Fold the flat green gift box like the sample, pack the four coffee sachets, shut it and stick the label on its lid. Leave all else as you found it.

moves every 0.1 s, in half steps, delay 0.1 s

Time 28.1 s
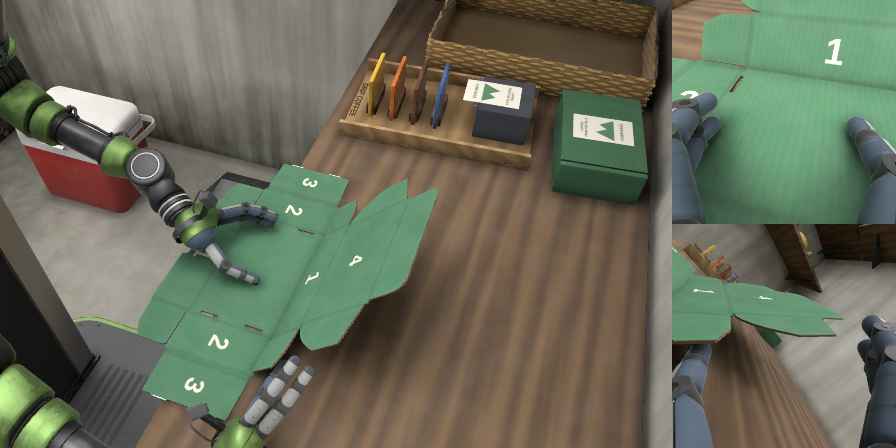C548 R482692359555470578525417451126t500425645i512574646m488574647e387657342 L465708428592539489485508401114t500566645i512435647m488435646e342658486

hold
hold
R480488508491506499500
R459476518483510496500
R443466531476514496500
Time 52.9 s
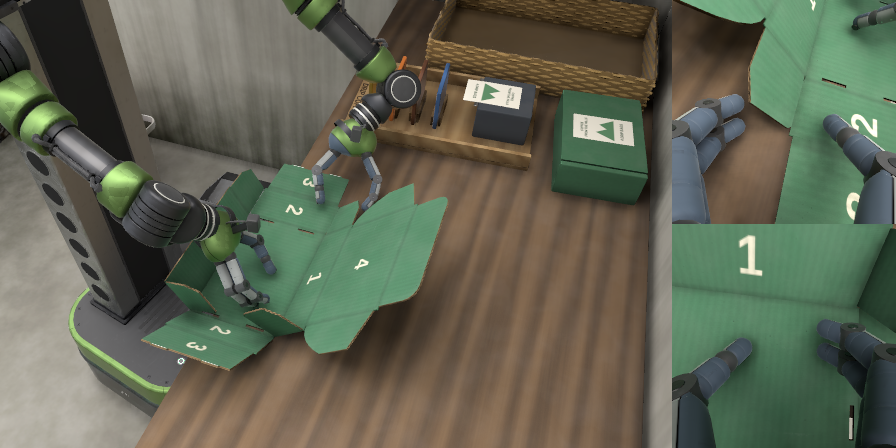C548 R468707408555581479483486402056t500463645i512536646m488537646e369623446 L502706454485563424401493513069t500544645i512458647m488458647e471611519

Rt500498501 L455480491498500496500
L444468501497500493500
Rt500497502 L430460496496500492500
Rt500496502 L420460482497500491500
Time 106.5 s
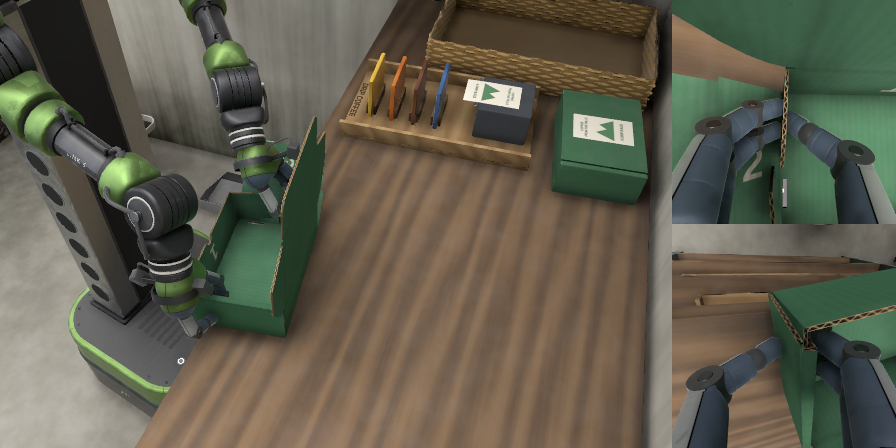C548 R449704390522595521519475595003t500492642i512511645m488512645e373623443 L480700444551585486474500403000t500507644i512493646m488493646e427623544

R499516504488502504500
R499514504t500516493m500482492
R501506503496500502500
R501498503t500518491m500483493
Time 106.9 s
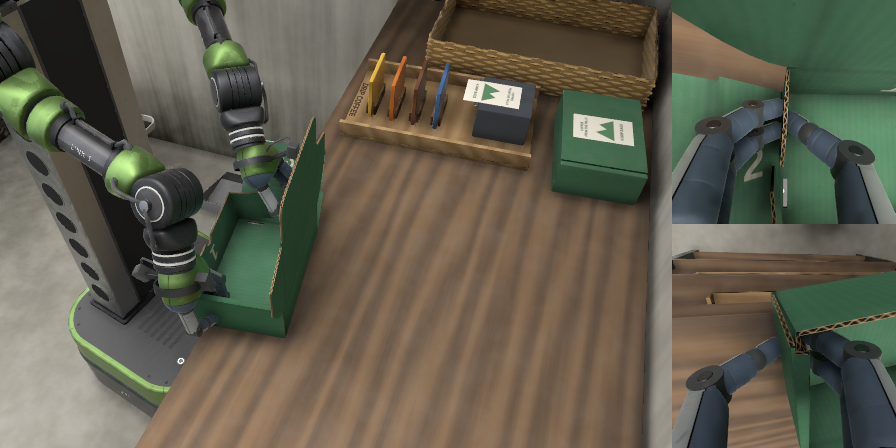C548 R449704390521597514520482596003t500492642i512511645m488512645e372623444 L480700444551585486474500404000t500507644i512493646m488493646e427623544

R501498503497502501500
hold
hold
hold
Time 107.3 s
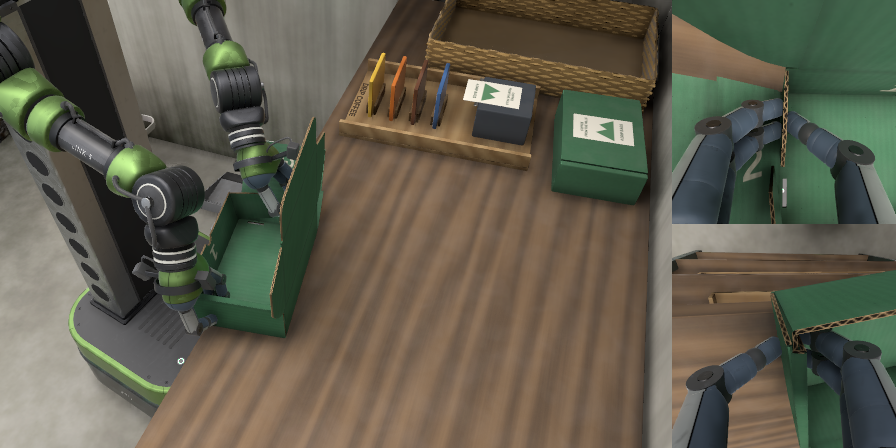C548 R449704390521597512521483596003t500491642i512511645m488512645e371623444 L480700444551585486474500404000t500507644i512493646m488493646e427623544

Rt500514493i500488495m500488495
Rt500504498i500496499m500497499
Rt500499500i500501500m500501500
Rt500498500i500502500m500502500
Rt500497500i500503500m500503500
R499500502i500503500m500503500
Rt500498500
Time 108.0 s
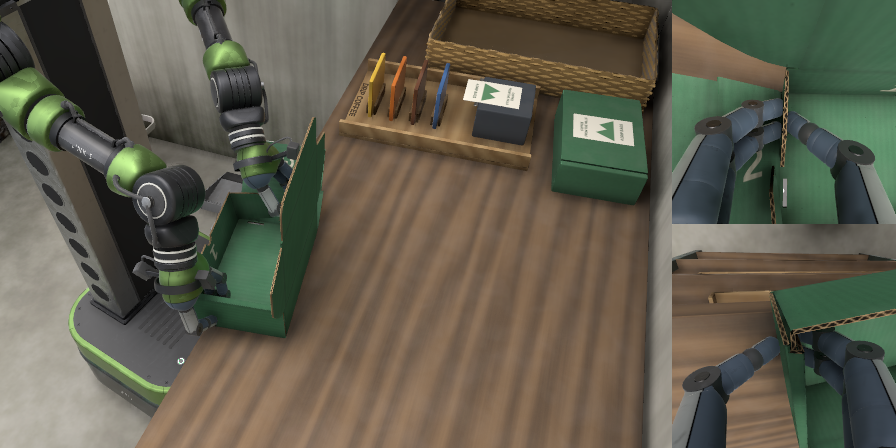C548 R450704390521597512521483596010t500487642i512514646m488516645e371623444 L480700444551585486474500404000t500507644i512493646m488493646e427623544

Rm500501500
R502492501502498501500t500499500i500501499m500501500
R511460502506494506500
R519428503512490511500m500500499
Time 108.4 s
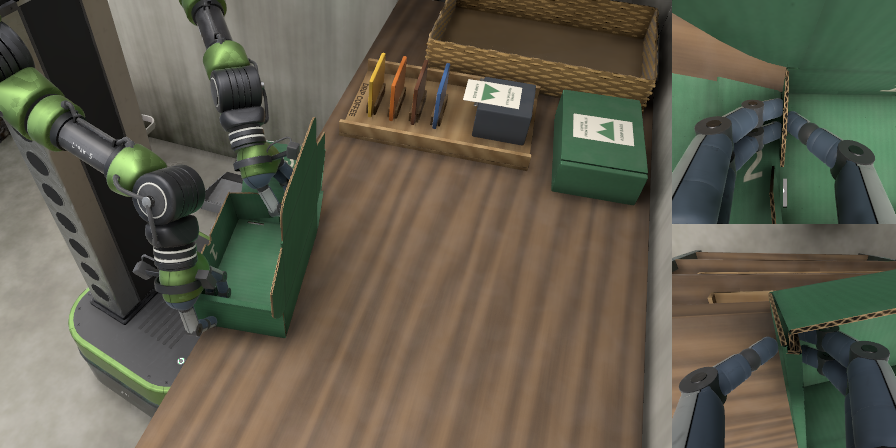C548 R450704391520597513521483596014t500486642i512517646m488518645e371623444 L480700444551585486474500404000t500507644i512493646m488493646e427623544

R523414501520490509500i500498499
R523420501528492505500t500502499
R519438501536494497500t500504499i500497499m500498499 Li500520490
R514450500539494492500t500498502i500501501m500501501
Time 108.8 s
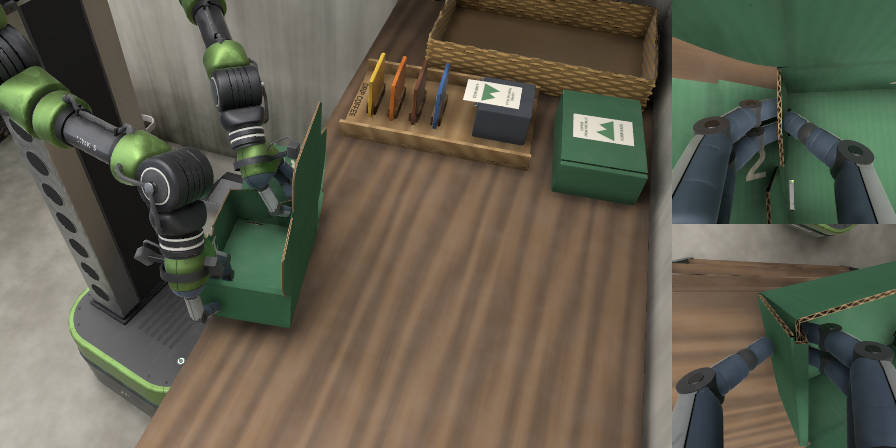C548 R453690391515596525517472595019t500483643i512518645m488519645e377623440 L480700444551585486474500403000t500506644i512490647m488494646e427623544

R515468503543494490500t500503500i500498500m500498500 Lt500481490i500523489
R515482506543496490500t500509497i500494498m500493498
R520496513544496491500t500516494i500490497m500489497
R521506522543496490500t500515494i500492497m500491497
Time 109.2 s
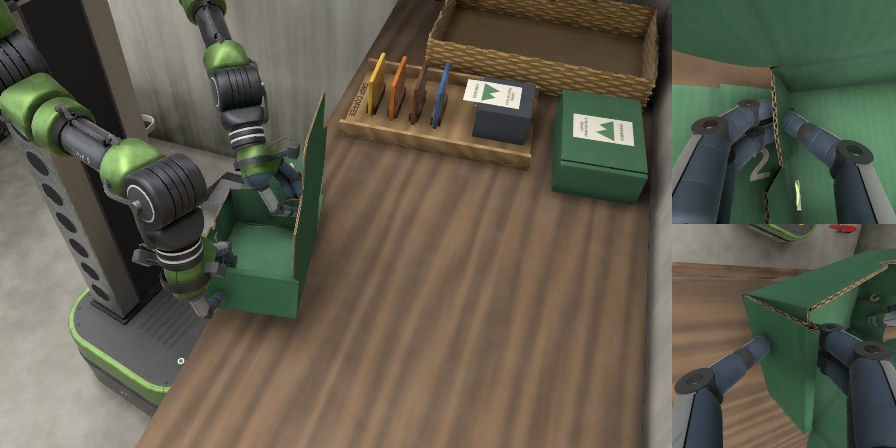C548 R456685391518586547512450586022t500480645i512518646m488519646e382622434 L480700444551585486474500403000t500506644i512489647m488494646e427623544

R518516527534496492500t500513496i500493498 L498504499t500483490i500526487m500523485
R515522527525498495500t500514496i500493497 Lt500479486i500526488m500518490
R510528524517500497500t500512497i500495498m500494497
R507532522t500508499i500499499m500498499
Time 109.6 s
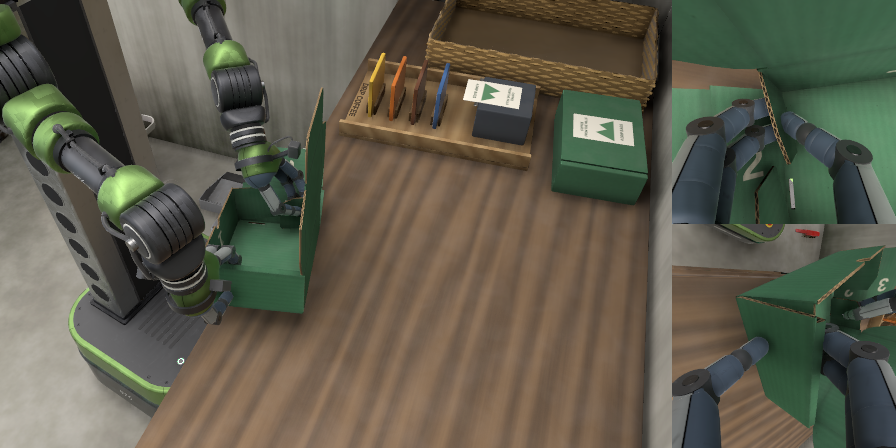C548 R458686392519577560509437577023t500477644i512516646m488519646e386621431 L481699444551585487475500403000t500504643i512484647m488494646e427623545

R505536521t500507500i500501500m500499500
R505534518
Rt500511498
R503508514m500499499
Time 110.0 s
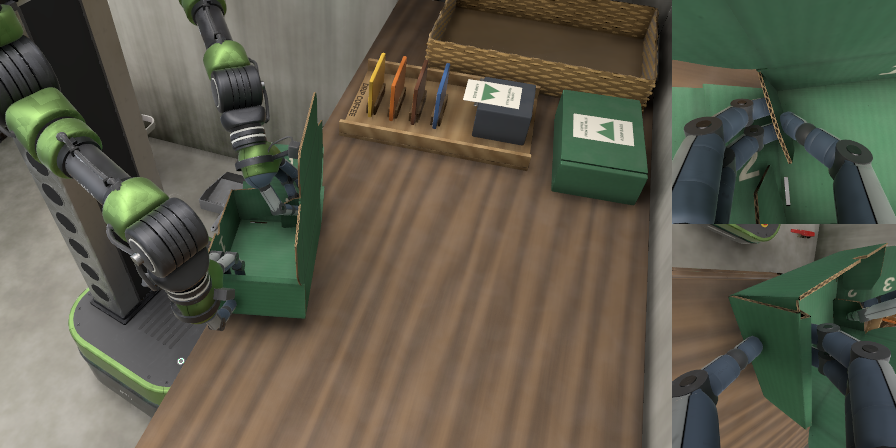C548 R458691393520576562509435576030t500471646i512518646m488519646e387621430 L481700445551585487475501403000t500504643i512484647m488493646e427623544

R503478514
R502460511
Rm500498499
R502490511i500497499m500497499
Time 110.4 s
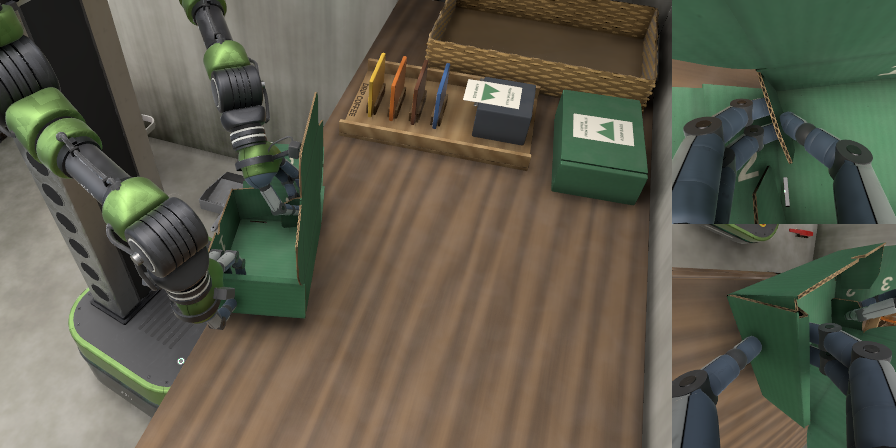C548 R458688393520576562509435576031t500471646i512519646m488520646e386621430 L481700445551585487475501403000t500504643i512484647m488494646e427623545

R503512514i500498499m500497499
R503520517
R503518517
hold
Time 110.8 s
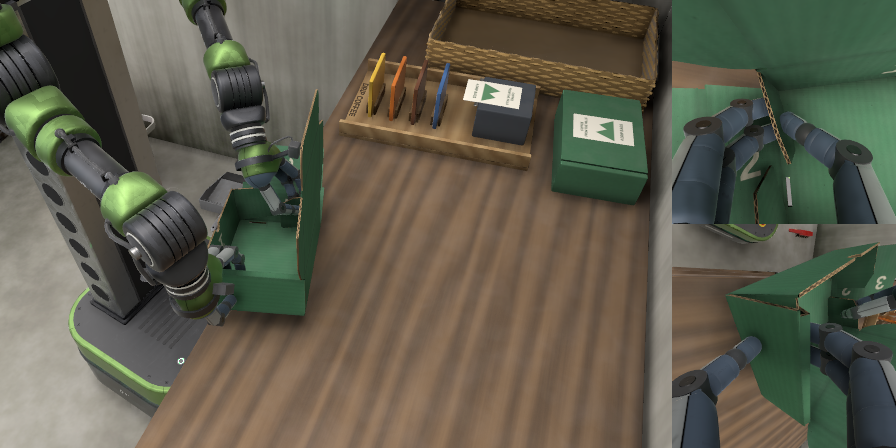C548 R458688393520576562509435576032t500471646i512519646m488520646e386621430 L481700445551585487475500403000t500504643i512484647m488494646e427623545

hold
R505506518
hold
hold
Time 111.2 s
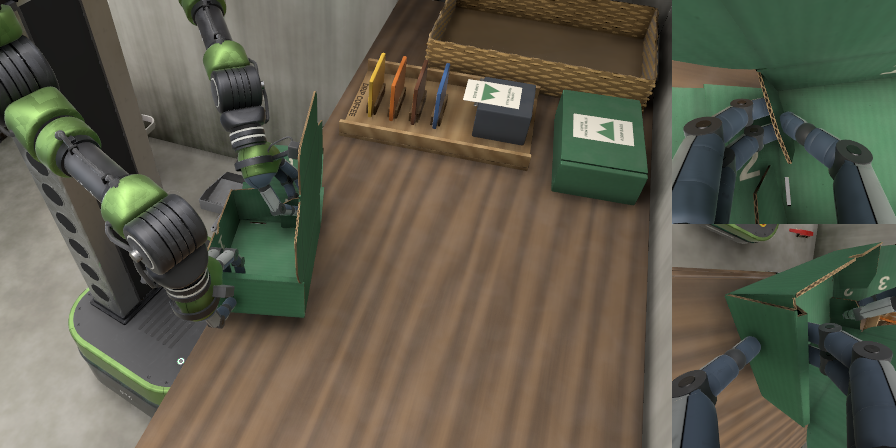C548 R458689393520576562509435576032t500470646i512518646m488520646e386621430 L481700445551585487475501403000t500504643i512484647m488493646e427623544

R500508514506500499500
R493512510508504498500
R486520507511506498500
R477526502516510498500
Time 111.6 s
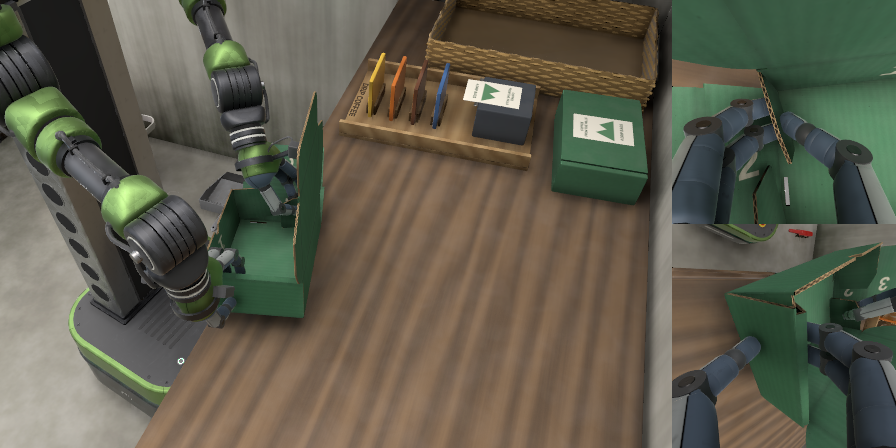C548 R458689394521575563510434575032t500470646i512519646m488520646e386621430 L481700445551585487475501403000t500504643i512484647m488493646e427623544

R471530497516512498500i500497499
R467530492517514500500m500497499
R468530493514514500500t500510498i500496499m500496499 Li500525489
R472528495514512500500
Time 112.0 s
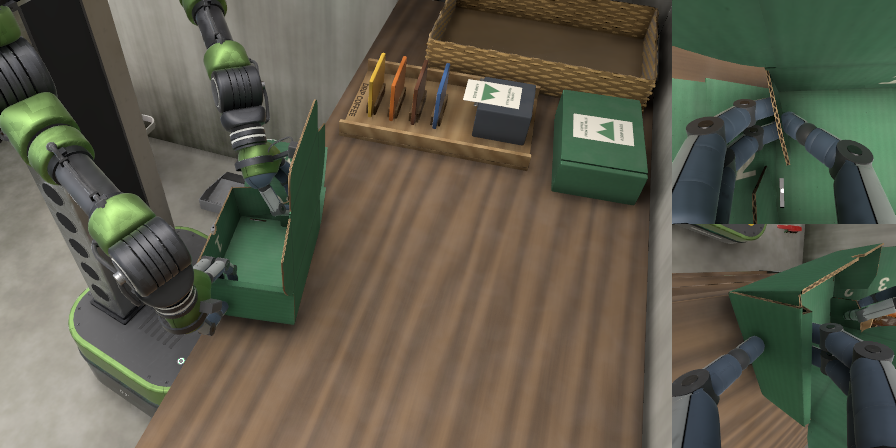C548 R453694393526569568514428568028t500475646i512519646m488521646e385621428 L480700444551585487475500403000t500505643i512488647m488493646e427623544

R475524498512510501500t500509498i500495499m500495499 Li500521491
R481518499510508500500i500494498m500494498
R486510500t500509498i500493498m500492498
Rt500509497i500492497m500491497 Lt500478486i500518492m500521489
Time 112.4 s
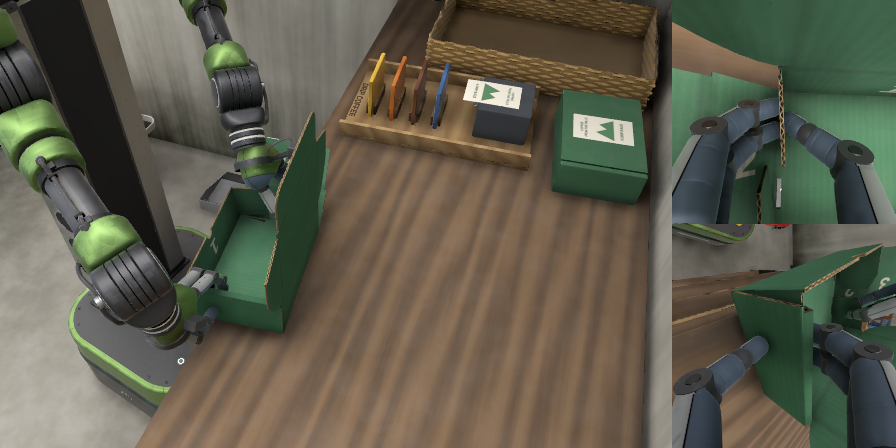C548 R450697392529565570517424563025t500478645i512519646m488521646e385620427 L480700444551585486474500403000t500505643i512490646m488493646e427623544

Rt500509497
Rt500510497i500491497m500490497
Ri500490497m500489496
Rt500510497i500490496m500488496
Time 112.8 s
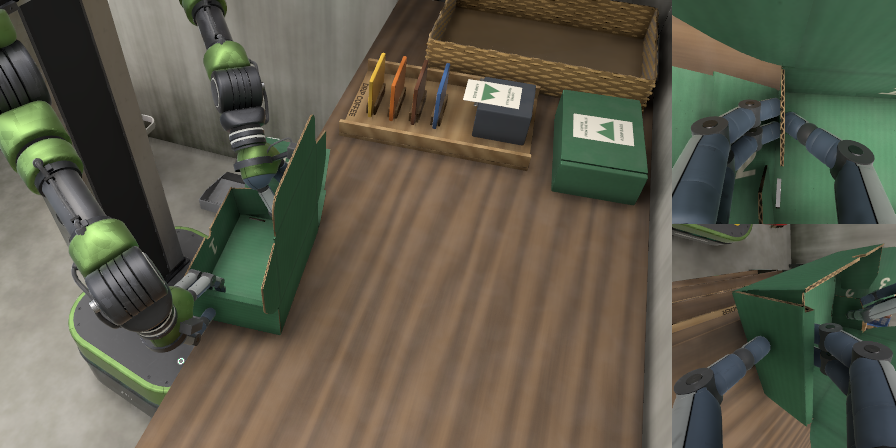C548 R449698392530564571518424562023t500479645i512518646m488520646e384620427 L480700444551585486474500404000t500505643i512490646m488492646e427623544

Rt500511497i500489496
Rt500512496m500488495
Rt500506498i500495498m500494498
Rt500499500i500501500m500501500 L501502503501500503500i500517493
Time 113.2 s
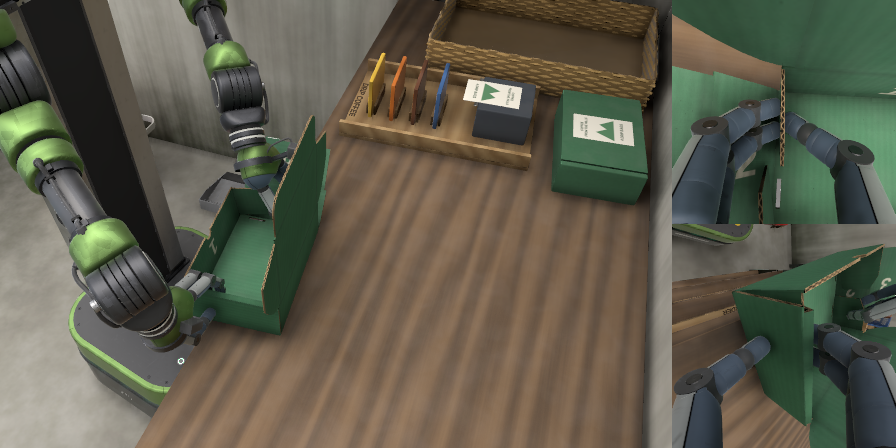C548 R449698392530564570518424562022t500479645i512517646m488519646e384620427 L480700444551585486474500404000t500505643i512491646m488492646e427623544

R499500502494502501500t500498500i500502500m500502500
R499502504481502504500t500498500i500502500m500502500 L502502501501498506500
R500504507469500506500
R500504510461500508500 L502502504
